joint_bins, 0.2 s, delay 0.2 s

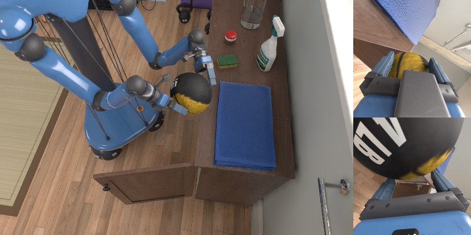R joints -33 32 110 10 -99 114, 561 147 909, 47 52 -71, 81 7 58, 94. L joints 34 14 130 48 -94 74, 549 326 916, 82 -35 -45, 49 5 87, 94. Torso joints 462. Camera 1007 -163 1836, -39 27 -88, 60 80 -3

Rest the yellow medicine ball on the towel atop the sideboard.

128 147 91 126 151 119 255 126 144 104 122 144 121 255 128
